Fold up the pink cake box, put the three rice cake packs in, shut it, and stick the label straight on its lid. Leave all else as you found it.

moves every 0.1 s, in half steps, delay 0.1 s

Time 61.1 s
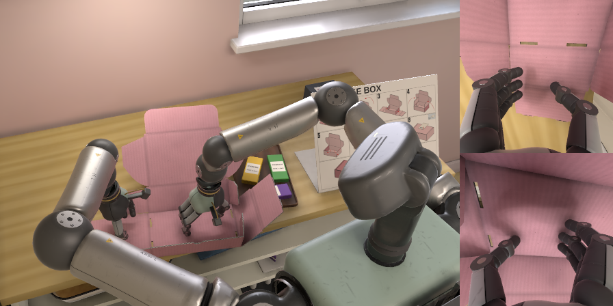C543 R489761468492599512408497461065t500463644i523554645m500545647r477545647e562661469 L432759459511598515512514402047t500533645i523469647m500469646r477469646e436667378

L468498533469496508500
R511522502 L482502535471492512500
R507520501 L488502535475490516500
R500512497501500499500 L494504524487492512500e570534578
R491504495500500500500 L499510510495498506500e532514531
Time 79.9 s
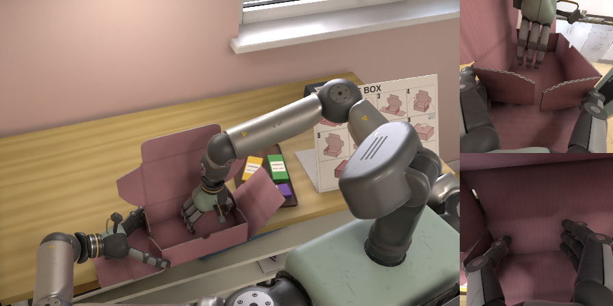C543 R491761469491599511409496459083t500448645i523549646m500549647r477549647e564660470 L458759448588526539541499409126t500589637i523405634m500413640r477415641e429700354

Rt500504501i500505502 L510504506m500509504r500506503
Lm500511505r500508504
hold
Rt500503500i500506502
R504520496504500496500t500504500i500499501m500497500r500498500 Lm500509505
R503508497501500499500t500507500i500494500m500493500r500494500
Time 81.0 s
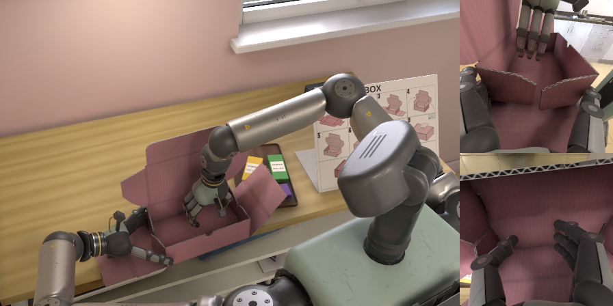C543 R491753469490599512409495459058t500460645i523535647m500535647r477536647e566657470 L459759450588526540541500409126t500587639i523405635m500414641r477415641e429700353

R503378508513494522500t500505500i500496500m500496500r500495500e556430497
R501386514514494523500t500505500e557442499
R500428521510496516500t500504499i500496499m500497499r500496499e536468502
R499468534505498507500t500515496i500492498m500492498r500492498
R500494551t500502500i500500499m500499500r500500499
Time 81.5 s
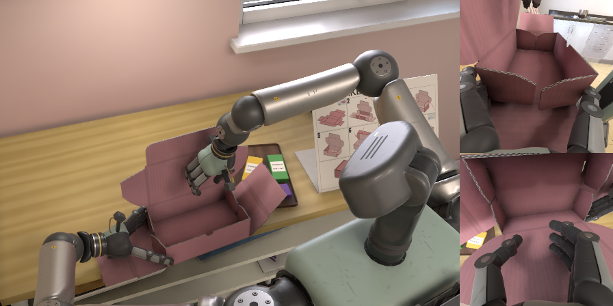C543 R490728473473594521412485454044t500467645i523529647m500529646r477529647e580641470 L459759450588526540542500409126t500587639i523405635m500413641r477415641e429701353

R503502556m500501501r500502501
R510504549i500504501
R519502533r500501501
R527500518m500501500r500499500 Lm500514507
R551498503500500503500 Li500501501m500515508
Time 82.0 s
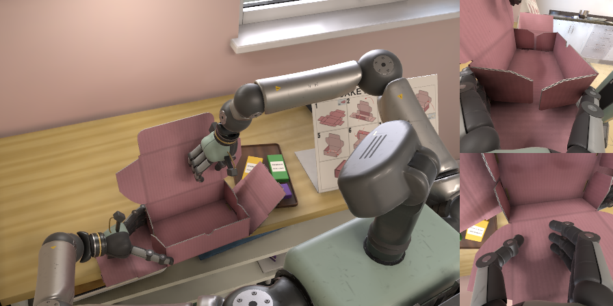C543 R492728485473594521413485454042t500469645i523530647m500529647r477532647e583643473 L459759450588526541542499409126t500587639i523405635m500411639r477414641e429701353

R593498491499500504500 Li500502502m500512507
R625498485499500507500r500497499e624492532 Lm500511506
R642496481498498509500e645496527 Lm500509505r500510505
R648496481496496510500e660510519
R649496485495496512500e673528509
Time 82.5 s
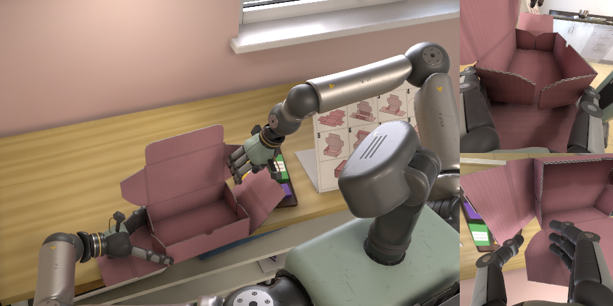C543 R521727482467592520414480452043t500469645i523530647m500529647r477529646e610641480 L459759450588526541542499409126t500586639i523407636m500412640r477414641e429701352

R639502497494494513500r500501500e676550498
R618510514494494516500e666570487
R595532525491492519500
R573562530489490522500
R545582524489490525500
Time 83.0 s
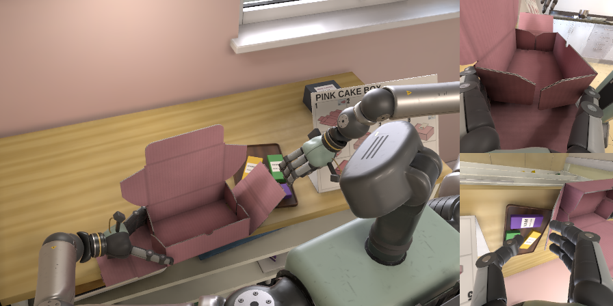C543 R552732484451586512422463449043t500469645i523530647m500529647r477530646e657657478 L459759450588526541542500409126t500586640i523407637m500412640r477414641e429701353

R513586509489492525500
R484566494491494519500
R466526484496496510500e478506515
R455490476e460474524
R444468472e445462529
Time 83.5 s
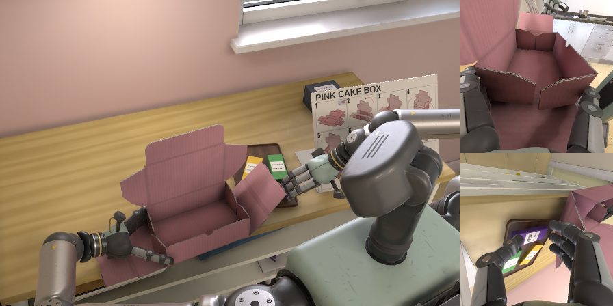C543 R550747484437578502433447448043t500469645i523530647m500529647r477530646e669675475 L459759450588526540542499409126t500586640i523407637m500412640r477414641e429701353

R443460471
R443460471
R443464471
R437470468
R444478469r500502501
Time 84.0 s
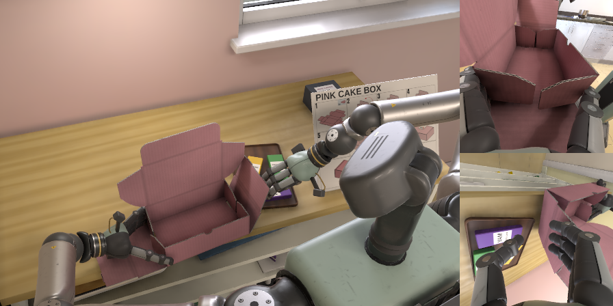C543 R534738477437578503433448448043t500469645i523530647m500529647r477527646e654665482 L459759449588526540542499409126t500587639i523406636m500412640r477414641e429701353

R466488481
R488496492m500501500r500504501 Li500503502r500509504
Rr500505501 Li500504503r500508504
hold
R500498500m500502500r500506501
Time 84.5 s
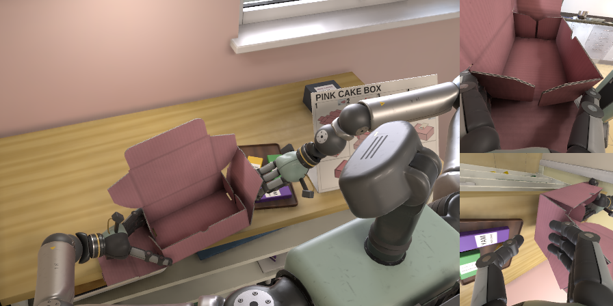C543 R528736474437578502433447448042t500469645i523530647m500529647r477527647e645662485 L458759449588525540542500409126t500587639i523405635m500412640r477415641e429701353

Rr500506500
R497498497r500507500 Lt500494503i500502501m500505503r500504502
R491498495e482488503 Lt500499500i500501500m500501500r500501500
R484496491 Lt500501500i500500501m500499500r500499500
R478496489r500506501 Lt500501500r500499500
R474498487m500499500 Li500501501m500500499r500499499
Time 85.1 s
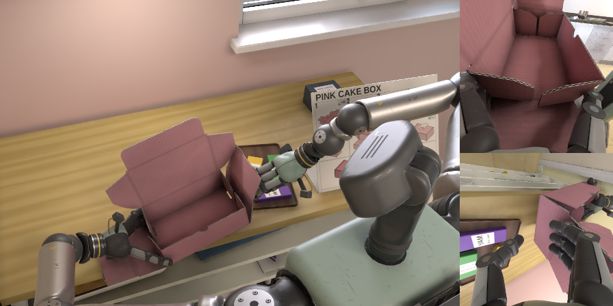C543 R526735473437578502433447448044t500469645i523530647m500530646r477529646e643660485 L458759449588525541542500409126t500589638i523404634m500410639r477414641e429701353

R471502485501500496500 Lt500499500m500500499
R471504482502502494500 Lt500502498m500496497r500496497
R471508482504502493500r500503500 Lt500506494i500499499m500495495r500493494
R474514485505504491500 Lt500509491i500498498m500494494r500492493
R479522487505504488500i500504501 Lt500507491i500499498r500493494
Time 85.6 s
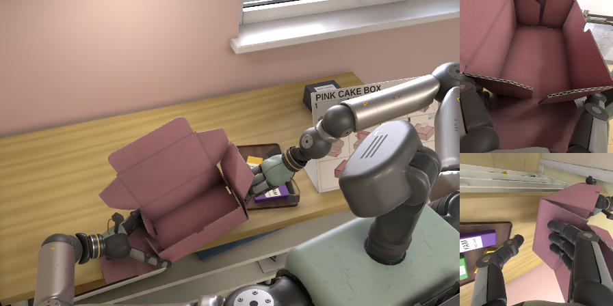C543 R519735470439580504431450448042t500469645i523527646m500528646r477530647e631657487 L458760449588526541542500409126t500594634i523400631m500407636r477410638e429701353

R482528487505504488500i500505501m500502501e432482498 Lt500504494i500500499m500498497r500496496
R485530490506504487500i500506501m500503501 Lt500502497m500500499r500499499
R487530488508506485500 Lt500497503i500502502m500501501r500502501
R486532485508506485500i500508502m500505501 Lt500496504i500502502
R485530484508506485500i500510502 Lr500501501
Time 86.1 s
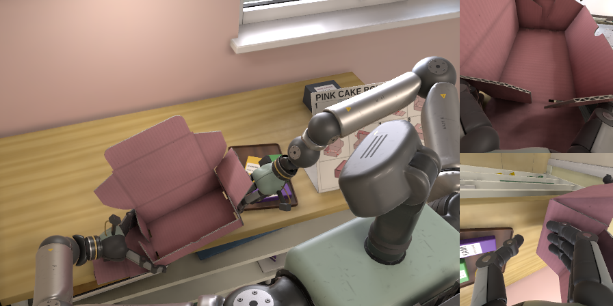C543 R516741467447584509425458449040t500469645i523524646m500526646r477528646e619654487 L456760449588525541542501409126t500601625i523398628m500406633r477406633e429701353

R484526485506504487500i500512502m500507501r500507501
R481520486506504490500i500513502m500509501r500509501
R481514488i500515502m500510501r500511501
Ri500516502m500512502r500512501
Ri500518502m500513502r500513501
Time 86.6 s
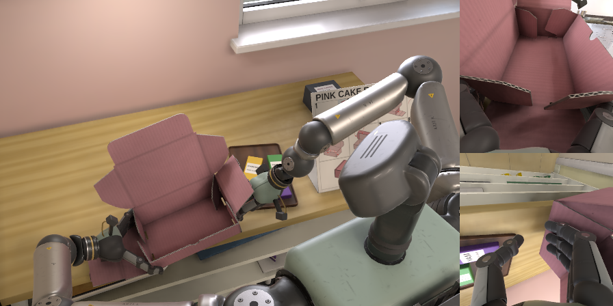C543 R516746466452587513422464450037t500469645i523523646m500524646r477525647e612654486 L455760448589524540541501409126t500602625i523396627m500405633r477406634e429700354

Ri500519502m500514502r500514501
R484506491t500503500i500503501m500501501r500500501
R485510492501500499500t500507500i500497501m500496501r500494500
R488516495500500503500t500510500i500493501m500492501r500495500
R496526502498500506500t500512500i500498501m500497501r500496500
